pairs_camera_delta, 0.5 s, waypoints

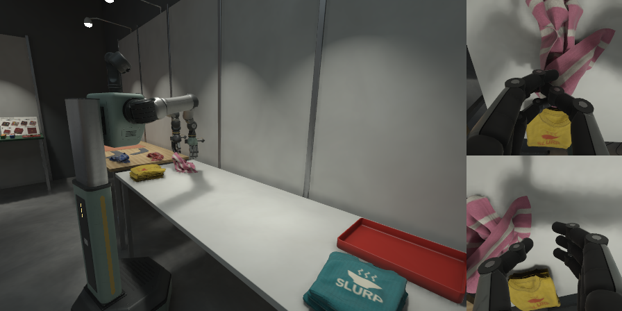R -315 3 1731, -2 98 20, 43 19 -88, 33, tips 0 -26 144, 23 20 146, 0 25 148, -23 20 146. L -466 -30 1859, -2 98 21, 67 17 -73, 0, tips 0 3 142, 23 10 141, 0 -12 149, -23 11 141. Base. Camera 533, 1 -98 -22

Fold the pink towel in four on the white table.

R: position x=+6 y=-2 z=+40 rotation rx=+0.2 ry=-4.1 rz=-1.0 grip=-1 thumb thumb_x=+0 thumb_y=-1 thumb_z=+1 index index_x=+0 index_y=+4 index_z=+0 middle middle_x=+0 middle_y=-1 middle_z=-1 ring ring_x=+0 ring_y=+4 ring_z=+0 | L: position x=+0 y=+0 z=+0 rotation rx=+0.1 ry=+0.8 rz=+0.2 thumb thumb_x=+0 thumb_y=-15 thumb_z=-9 index index_x=+0 index_y=+0 index_z=+0 middle middle_x=+0 middle_y=+19 middle_z=-8 ring ring_x=+0 ring_y=+0 ring_z=+0 | base forward=+0 left=+0 turn_left=+0.0
